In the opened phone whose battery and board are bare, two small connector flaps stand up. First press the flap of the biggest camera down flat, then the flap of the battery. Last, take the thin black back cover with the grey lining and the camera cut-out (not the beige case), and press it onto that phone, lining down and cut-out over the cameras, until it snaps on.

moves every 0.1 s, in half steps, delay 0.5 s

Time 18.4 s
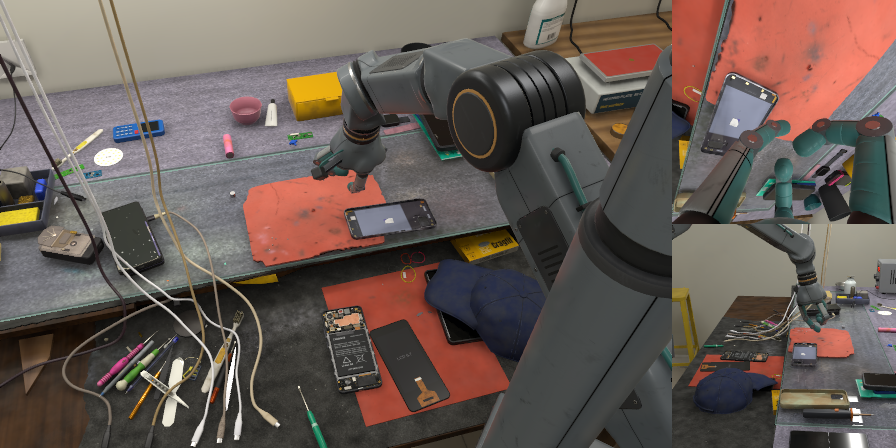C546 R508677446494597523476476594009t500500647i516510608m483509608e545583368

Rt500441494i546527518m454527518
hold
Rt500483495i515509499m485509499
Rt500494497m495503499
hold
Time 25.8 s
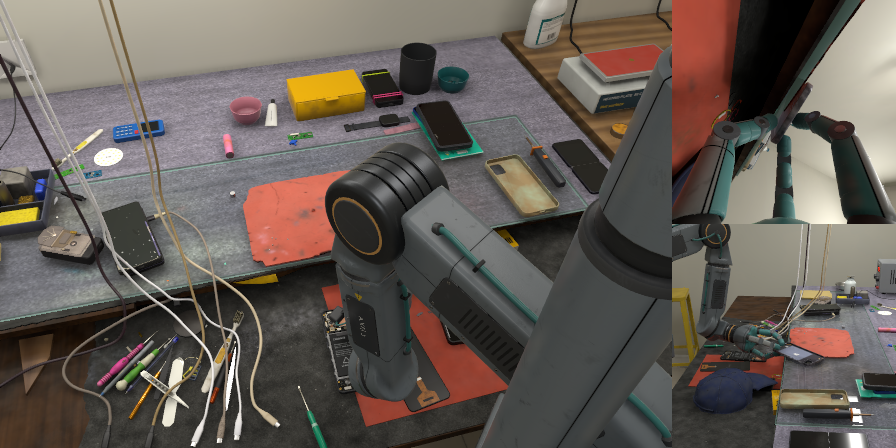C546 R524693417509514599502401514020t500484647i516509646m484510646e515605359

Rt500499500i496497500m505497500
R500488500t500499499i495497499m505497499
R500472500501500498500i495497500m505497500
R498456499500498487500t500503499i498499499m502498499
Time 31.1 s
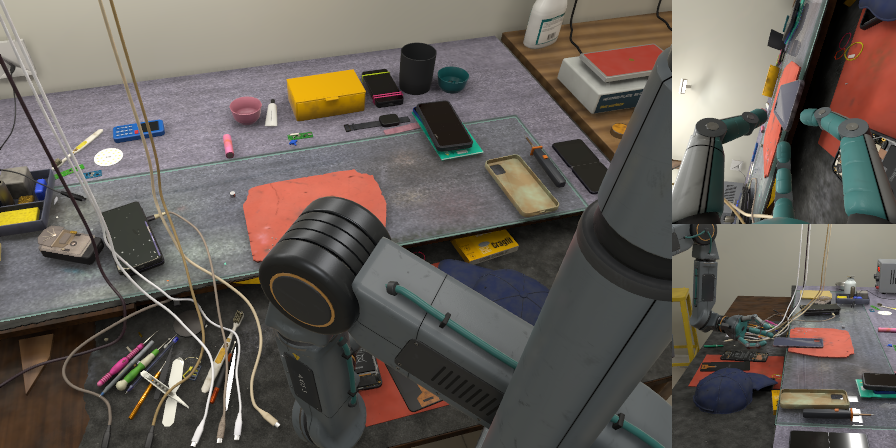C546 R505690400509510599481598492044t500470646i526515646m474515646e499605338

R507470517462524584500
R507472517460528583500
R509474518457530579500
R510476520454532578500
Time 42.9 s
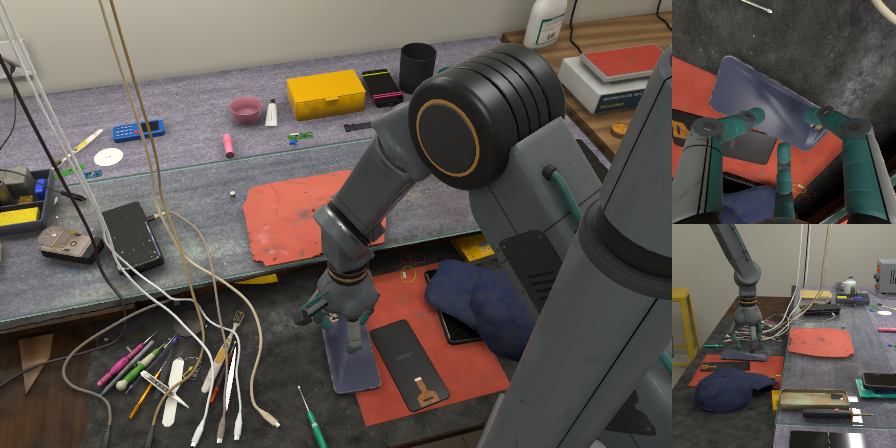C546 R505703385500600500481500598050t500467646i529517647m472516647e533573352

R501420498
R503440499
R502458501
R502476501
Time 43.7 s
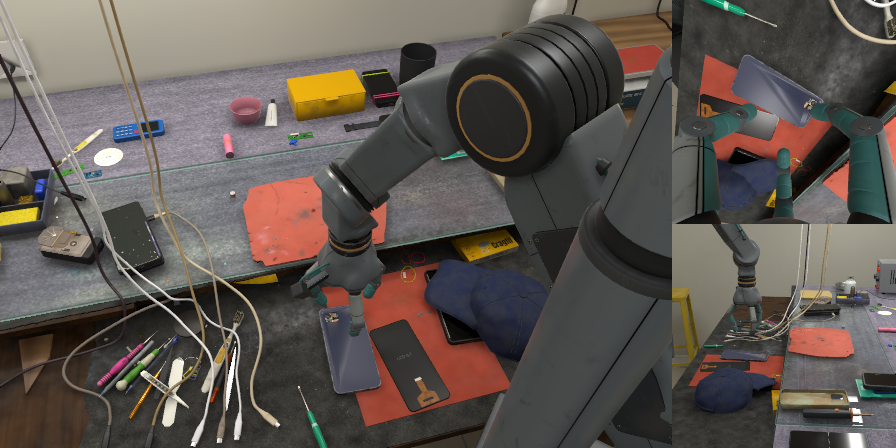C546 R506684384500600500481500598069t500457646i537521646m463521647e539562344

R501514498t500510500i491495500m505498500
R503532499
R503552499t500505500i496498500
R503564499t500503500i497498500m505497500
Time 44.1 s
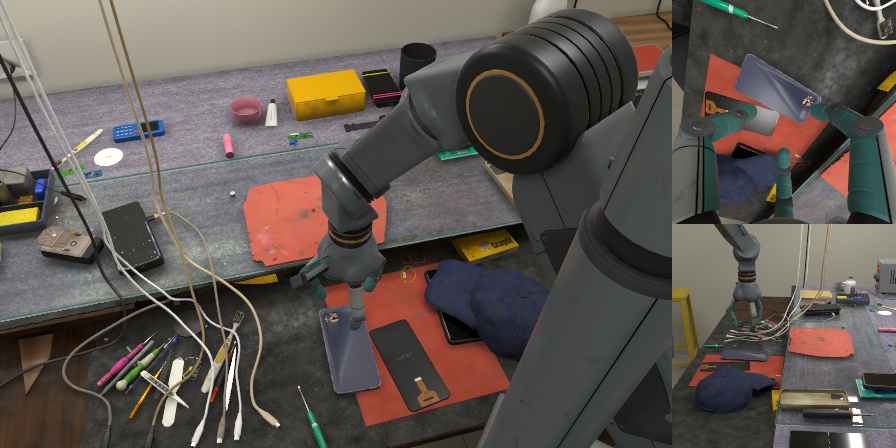C546 R506682385500600500481500598069t500457646i537521646m463521647e540561343

R503570499t500501500i500500501m502499500
R503572499t500505499i494497499m505497499
R503562499501498503500t500501500i499499500m502498500
R500550500t500505499i494496498m507496498
R500530500t500499500i501501500m500499500
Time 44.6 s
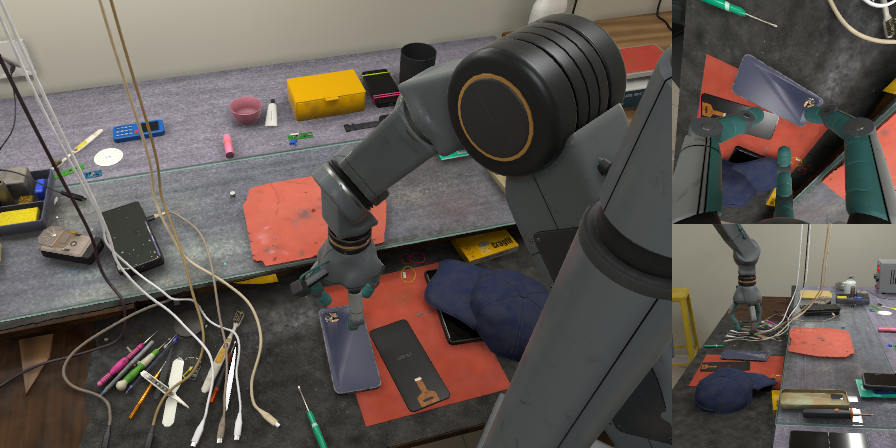C546 R506686385500600500481500598056t500466646i530517646m467519647e539563345

R501514498500500500500m499500500
Rt500497501
hold
R502498501
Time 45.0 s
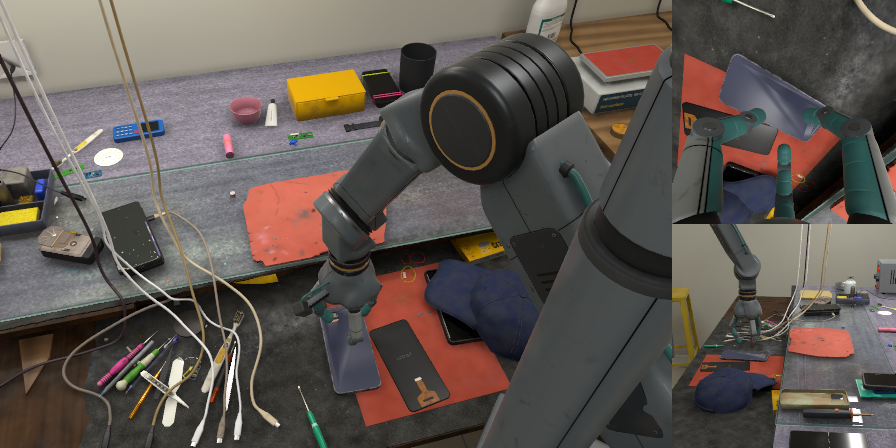C546 R506698385500600500481500598048t500468646i527516646m471517646e535570350

hold
hold
hold
R501530498
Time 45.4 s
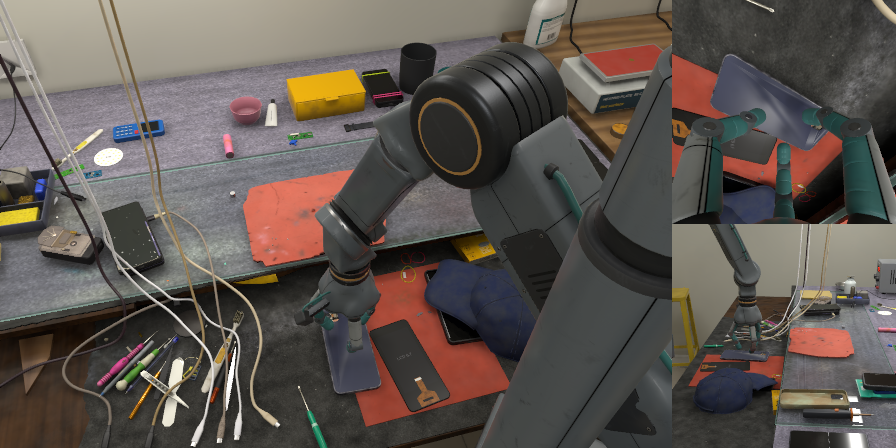C546 R506702385500600500480500598048t500468646i527516646m472516646e533573352

R501548498
R501508498
R502442501t500494500i506503501m495504501
R503400499t500490500i510505501m491506501
R503388499i508505500
R501402498i505503500m495503500
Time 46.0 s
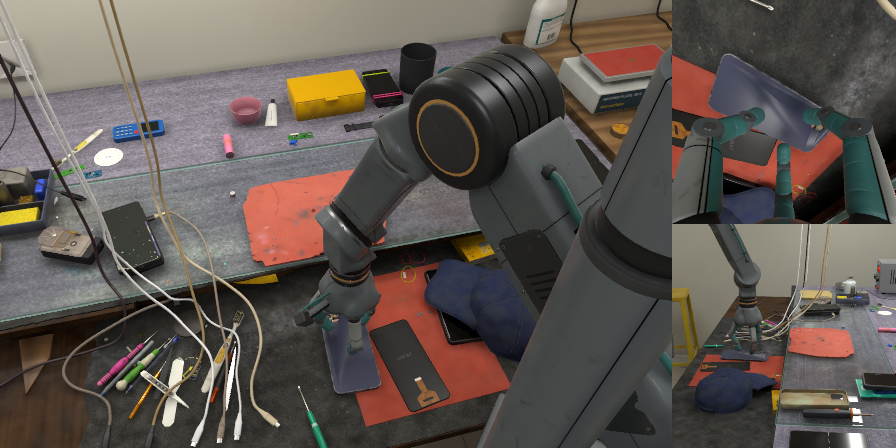C546 R506704385500600500480500598050t500467647i528517646m471516646e533573352

R500420500
R500442500
R503460499
R503476499
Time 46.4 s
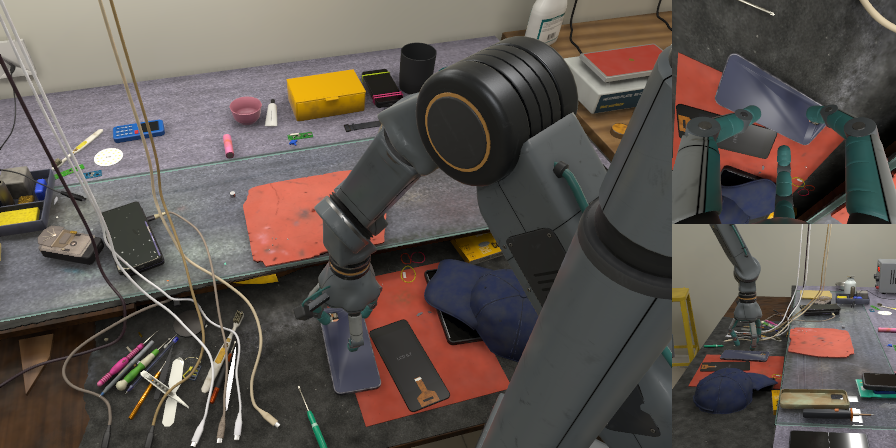C546 R506696385500600500480500598063t500460647i534520647m466520647e534571351

hold
hold
hold
hold
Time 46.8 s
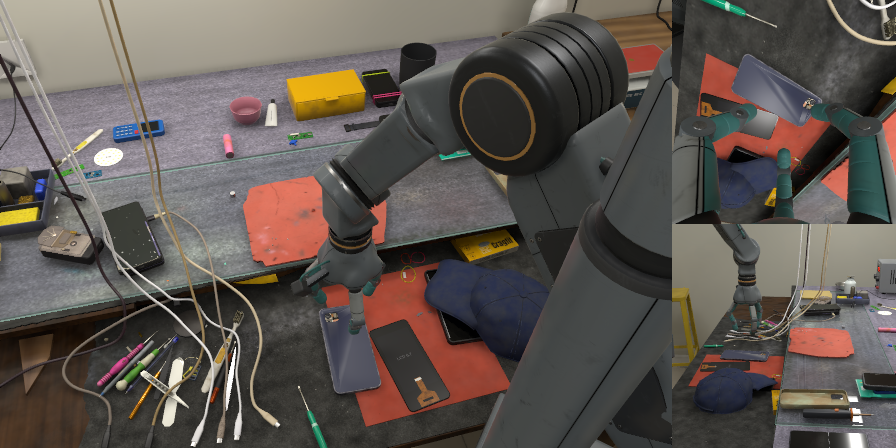C546 R506684385500600500480500598070t500457647i537522647m463521647e539563345

R503514499t500505500i496497500m505497500
R503532499
R503552499t500505500i496497500
R502564501t500505500i495497500m505497500
R501570498t500505500i495497500m505497500
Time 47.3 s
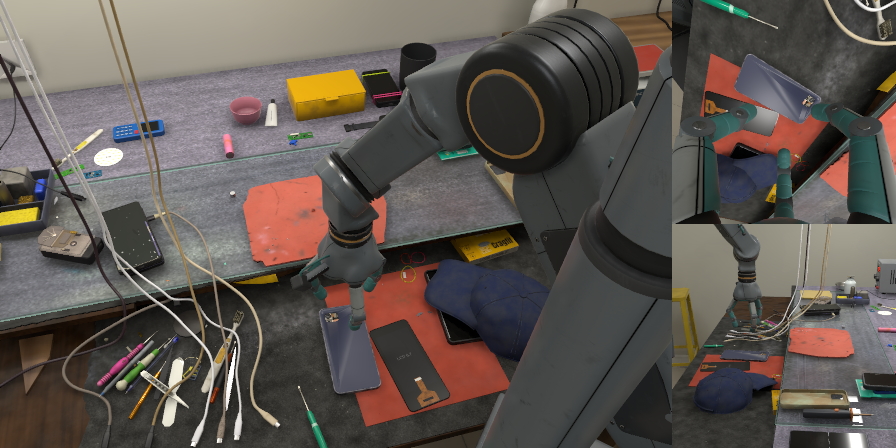C546 R506682385500600500480500598070t500457647i537522647m463522647e540561344

R501572498t500504499i495498499m505497499
R501562498t500511497i487493496m513492496
R503550499t500501500i499500500m501500500
R503530499m498501501
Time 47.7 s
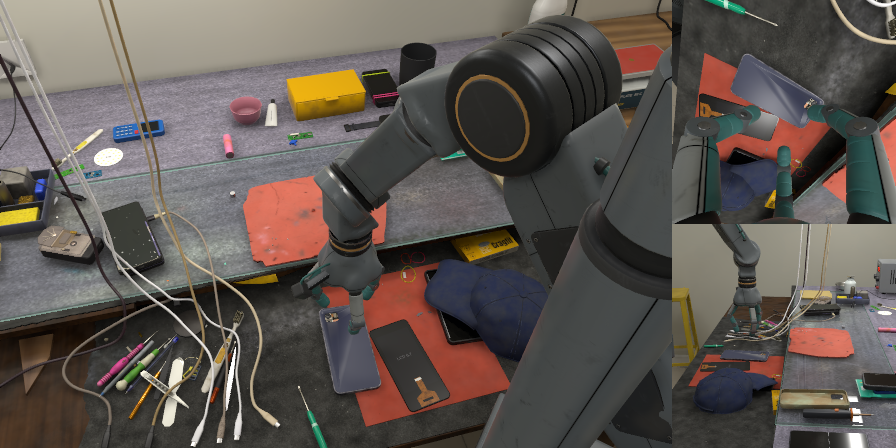C546 R506688385500600500480500598060t500462647i533519647m467519647e539563345

hold
hold
hold
hold
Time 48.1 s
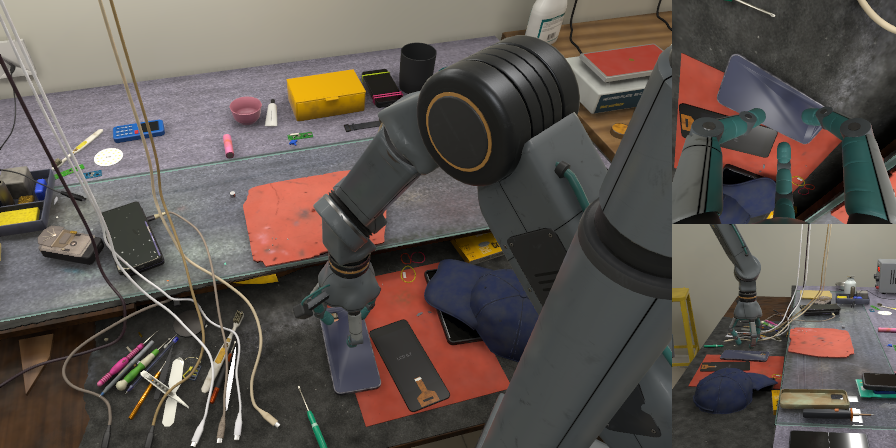C546 R506698385500600499480501598047t500468646i527516646m473515646e535570350

R500530500
R500550500502502501500
R500510500
R502440501t500495500i505503500m495503500
R502400501500500500500t500490500i510506500m490506500
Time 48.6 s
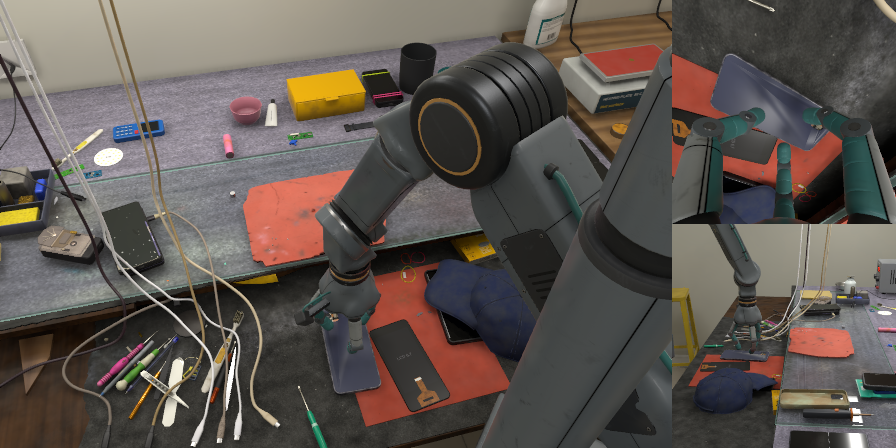C546 R506702385500600500480500598049t500467647i528516647m472516647e533573352

R502386501m492505500
R501402498i505503500
R501420498
R501440498
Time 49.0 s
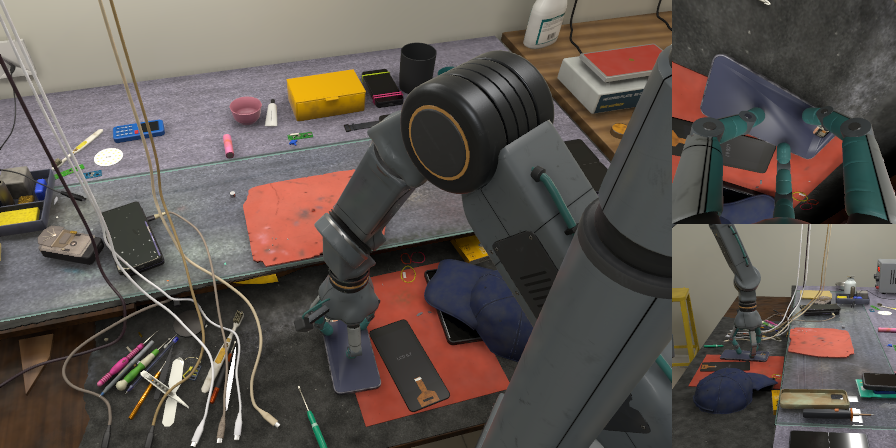C546 R506705385500600500481500598050t500467647i528516647m471516647e532576354

R503458499
hold
hold
hold
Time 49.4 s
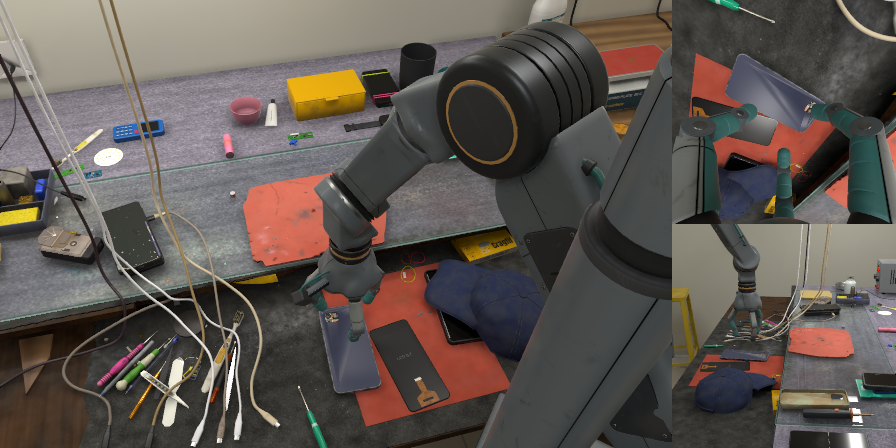C546 R506688385500600500481499598069t500457647i537522647m463521647e537565347

hold
hold
hold
hold
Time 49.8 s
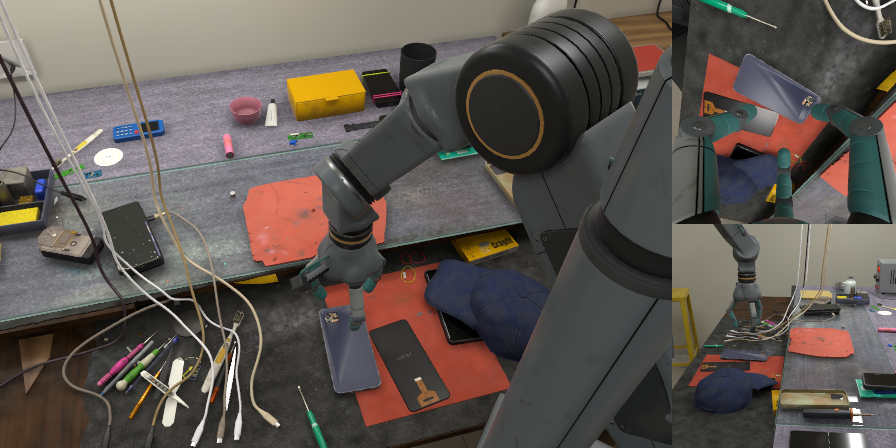C546 R506682385500600500481500598070t500457647i537522647m463521647e540561343

hold
hold
hold
hold
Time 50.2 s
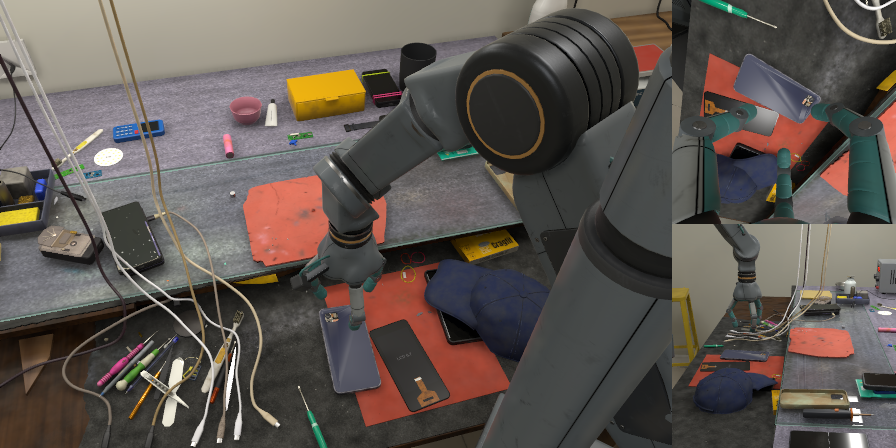C546 R506682385500600500481500598070t500457647i537522647m463521647e540561343

hold
hold
hold
hold
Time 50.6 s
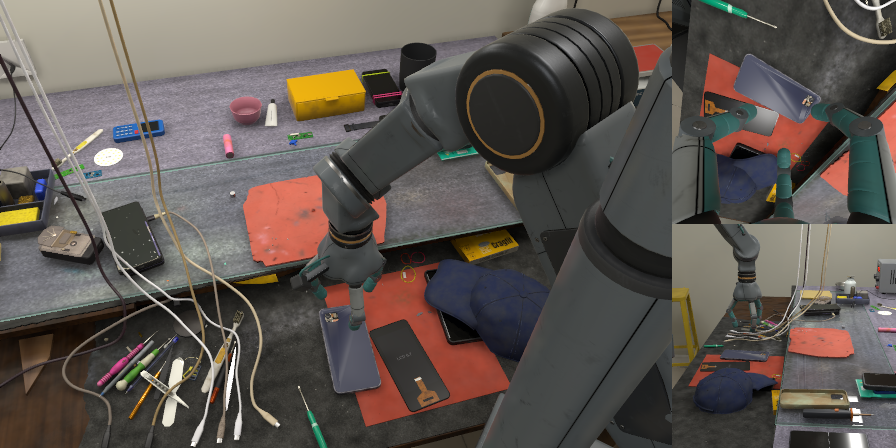C546 R506682385500600500481500598070t500457647i537522647m463521647e540561343

done
